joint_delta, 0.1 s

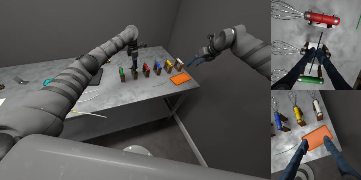R joints 84 49 -75 86 -130 87 -4, 702 -302 187, 47 13 -87, 26 -96 0, 48. L joints 80 11 -66 47 109 -115 5, 708 113 105, 5 -9 -99, -91 -42 0, 4. Camera 95 12 571, 62 10 -78, 16 -99 0

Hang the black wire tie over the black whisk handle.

L500500500500500500500503
